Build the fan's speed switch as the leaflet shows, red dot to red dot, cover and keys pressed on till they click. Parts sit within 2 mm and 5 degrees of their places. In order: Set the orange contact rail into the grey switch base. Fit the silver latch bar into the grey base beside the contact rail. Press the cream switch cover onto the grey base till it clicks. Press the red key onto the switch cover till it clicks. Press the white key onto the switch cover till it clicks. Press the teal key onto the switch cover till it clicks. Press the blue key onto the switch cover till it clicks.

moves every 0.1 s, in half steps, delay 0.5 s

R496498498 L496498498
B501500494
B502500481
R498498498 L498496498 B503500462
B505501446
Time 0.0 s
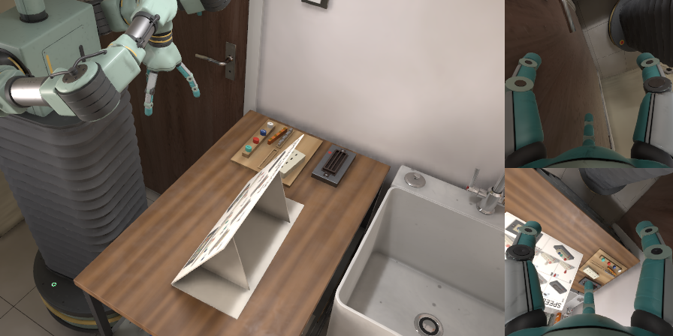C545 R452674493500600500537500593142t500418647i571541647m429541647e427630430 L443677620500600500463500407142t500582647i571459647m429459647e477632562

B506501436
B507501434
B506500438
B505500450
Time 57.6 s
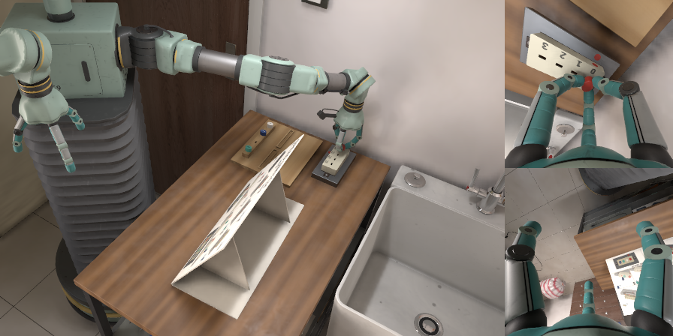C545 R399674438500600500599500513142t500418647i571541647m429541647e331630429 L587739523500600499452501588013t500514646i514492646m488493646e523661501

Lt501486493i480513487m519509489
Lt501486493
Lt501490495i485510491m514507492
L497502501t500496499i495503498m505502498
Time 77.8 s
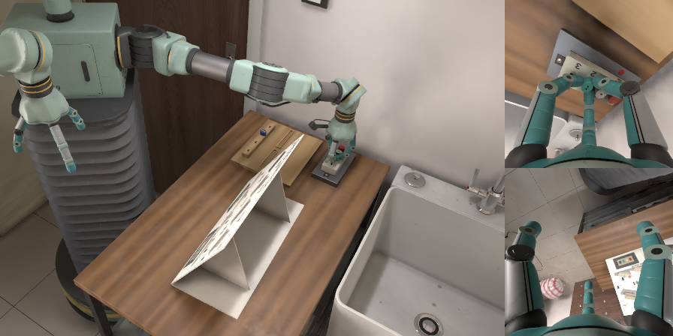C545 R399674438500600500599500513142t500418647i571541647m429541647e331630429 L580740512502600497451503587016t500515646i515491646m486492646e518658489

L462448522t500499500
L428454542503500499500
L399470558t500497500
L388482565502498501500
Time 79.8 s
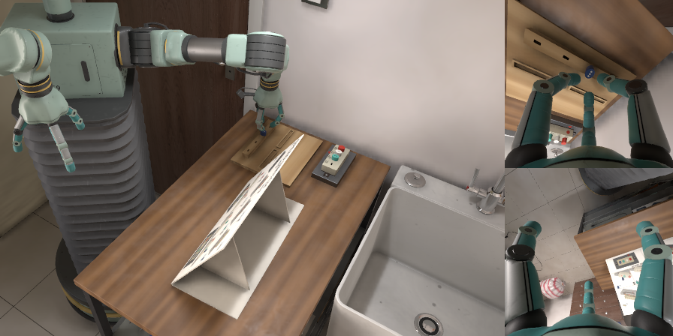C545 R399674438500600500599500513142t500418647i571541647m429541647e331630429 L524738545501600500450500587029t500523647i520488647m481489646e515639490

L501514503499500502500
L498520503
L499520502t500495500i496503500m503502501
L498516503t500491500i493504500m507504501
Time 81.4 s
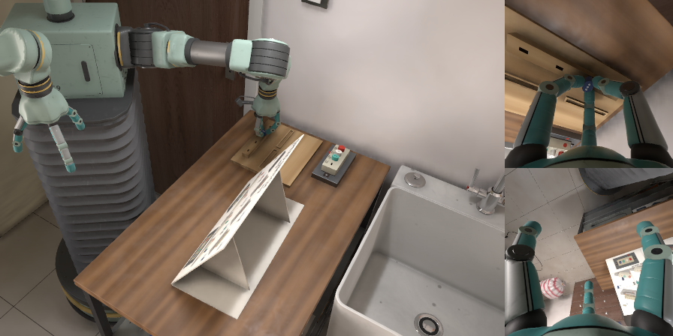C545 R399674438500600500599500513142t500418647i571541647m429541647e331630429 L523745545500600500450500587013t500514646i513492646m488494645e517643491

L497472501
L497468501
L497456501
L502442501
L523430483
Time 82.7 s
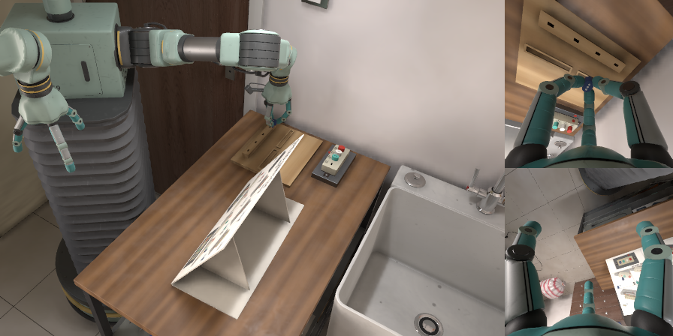C545 R399674438500600500599500513142t500418647i571541647m429541647e331630429 L532728539500600500450500587013t500514646i513492646m488493646e511634484

L606498422t500489495i485509492m514506493
L600504428t500489494i484510491m515506492
L587514434t500487493i482511489m517507491
L563528453t500486492i480512487m518509489e523548524
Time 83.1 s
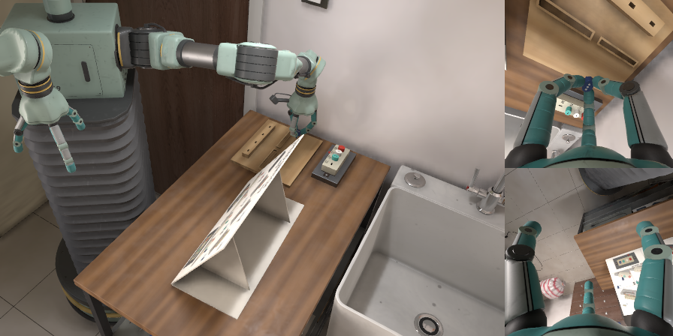C545 R399674438500600500599500513142t500418647i571541647m429541647e331630429 L554728523499600500451499587013t500514646i514492646m488493646e509640479

L539538471
L516530488t500486493
L504514497499502497500
hold
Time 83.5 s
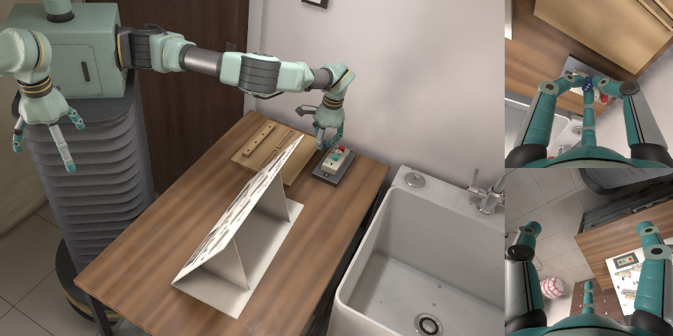C545 R399674438500600500599500513142t500418647i571541647m429541647e331630429 L572729511499600500452499588013t500514645i514492646m488493646e513649481

hold
hold
L498502503497498501500
L498508503496498500500
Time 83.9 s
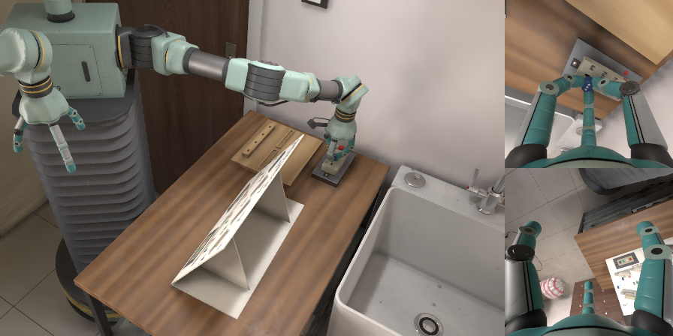C545 R399674438500600500599500513142t500418647i571541647m429541647e331630429 L577735507499600500452499588012t500513645i514492646m488493645e515653483

L498514503
L498516503
hold
Lm518508490
hold
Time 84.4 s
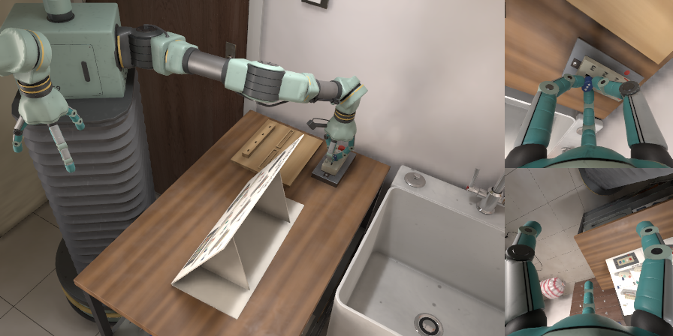C545 R399674438500600500599500513142t500418647i571541647m429541647e331630429 L577735506499600500452500588012t500513645i514492646m488493645e515654483

hold
L497504501
L497512501
L496518503
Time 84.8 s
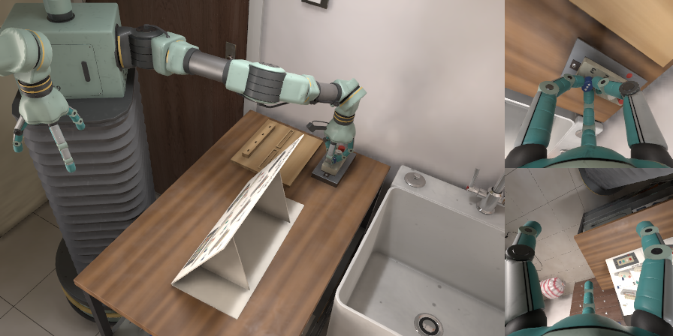C545 R399674438500600500599500513142t500418647i571541647m429541647e331630429 L577738507499600498452502587012t500513645i514492646m488493645e515655484

L496518503
L496512503
L499510502499500502500
L499510502
hold
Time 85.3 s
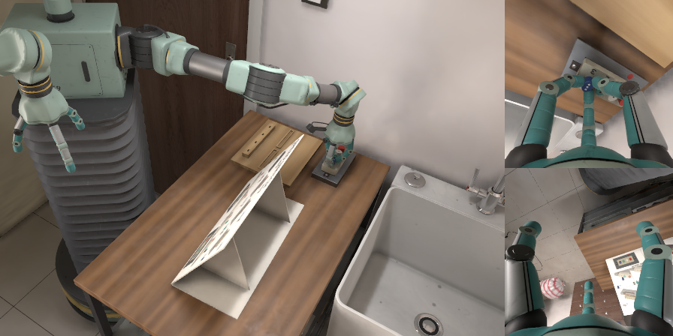C545 R399674438500600500599500513142t500418647i571541647m429541647e331630429 L577739507499600498452501588012t500513645i514492646m488493646e516657484

hold
L497504501t501490495i485509491m514506493
L497498501t500497499i495503498m505502498
Lt500501500i501500500m499500500
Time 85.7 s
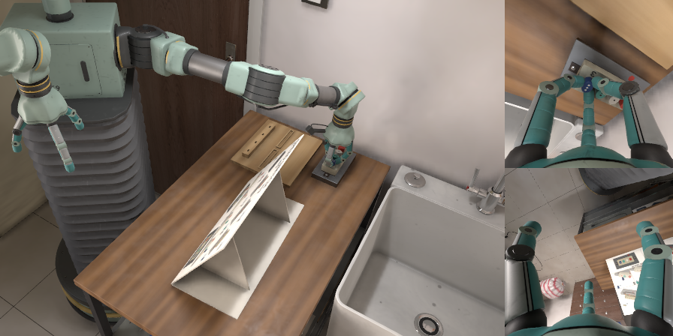C545 R398674438500600500599500513142t500418647i571541647m429541647e331630429 L577740507500600498452502588012t500513645i513492646m488493646e516658485

Lt500502500i501499500m498499500
Lt500503500i502499500m497498500
Lt500504500i503498500m496498500
Lt500507501i505497500m494496501
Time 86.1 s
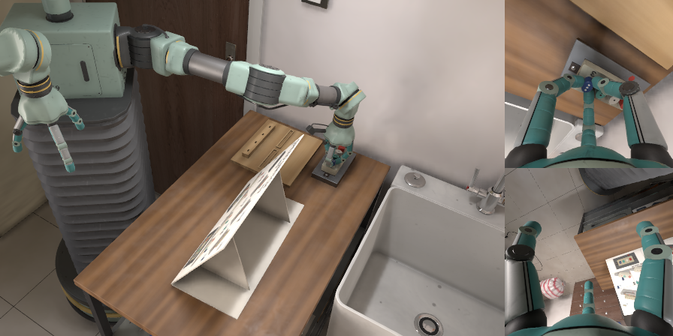C545 R399674438500600500599500513142t500418647i571541647m429541647e331630429 L577740507499600498452501588012t500513645i514492646m488493646e516658485

Lt500508501i503498500m493496501
L496494503t500508502m493495502
L498478503t500507502i500500501m494496502
L498456503t500511501i504497501m491494501
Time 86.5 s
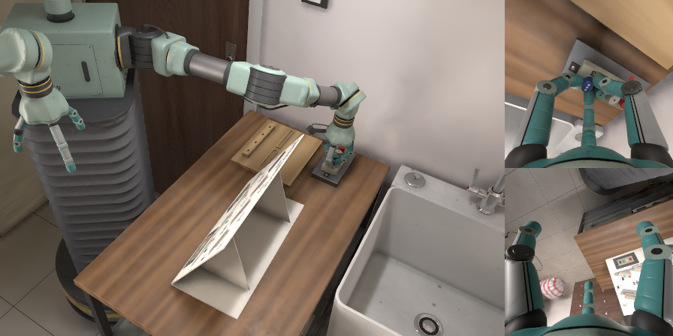C545 R399674438500600500599500513142t500418647i571541647m429541647e331630429 L577740507499600498452501587017t500516645i516491646m486492645e516657485

L493426505t500514500i511493501m488493500
L482404508t500518499i518490500m484491499
L462398515t500521500i522487500m481489500
L441402524t500523500i524486500m478488500e466420471
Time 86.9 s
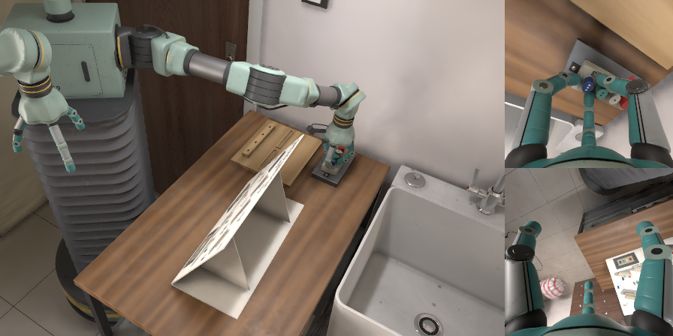C545 R399674438500600500599500513142t500418647i571541647m429541647e331630429 L577740507499600498452501588030t500523646i520489646m480488646e516657485

L425414531t500525500i524486500m477487500e459418470
L421422534t500526499i524486499m476487499e459422475
L430436530t500521500i520489499m481489499e465438480
L445450524t500511500m488493499
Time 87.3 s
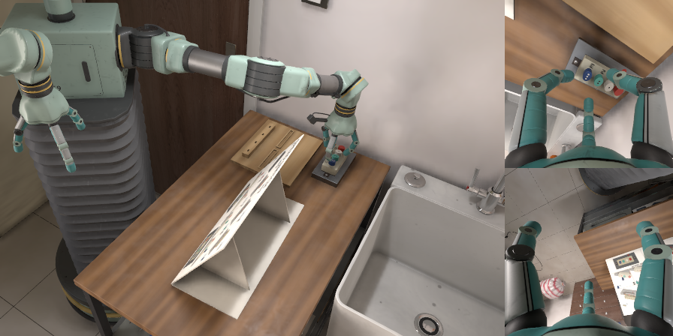C545 R399674438500600500599500513142t500418647i571541647m429541647e331630429 L575726508499600498452502588071t500545647i536479647m463478647e513647482

L466470515t500505500
hold
hold
hold
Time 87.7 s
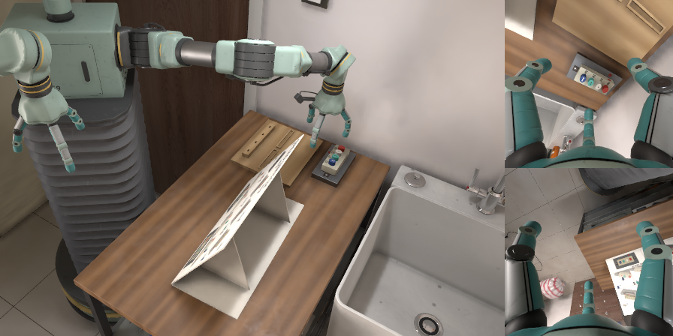C545 R399674438500600500599500513142t500418647i571541647m429541647e331630429 L563712513500600497452502588137t500577647i566462647m434462647e506633478

hold
hold
hold
hold
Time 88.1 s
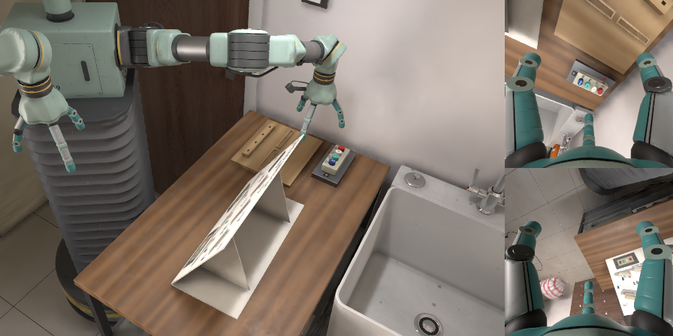C545 R399674438500600500599500513142t500418647i571541647m429541647e331630429 L559709514499600498452502588142t500583647i571459647m429459646e504630477

hold
hold
hold
hold
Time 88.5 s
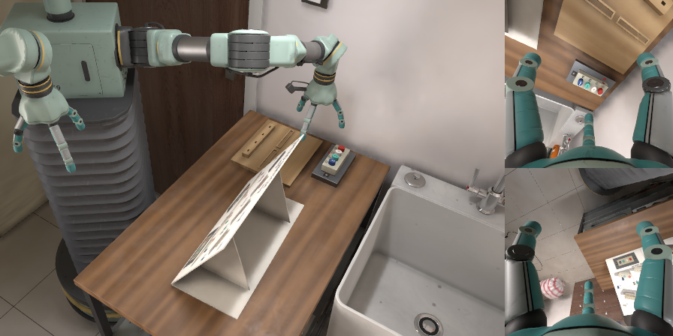C545 R399674438500600500599500513142t500418647i571541647m429541647e331630429 L559709514499600498452501588142t500583647i571459647m429459646e504630477

hold
hold
hold
hold
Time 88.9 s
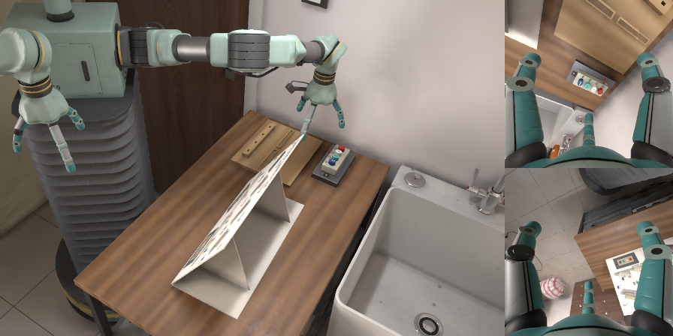C545 R399674438500600500599500513142t500418647i571541647m429541647e331630429 L559709514499600498452501588142t500583647i571459647m429459646e504630477

done
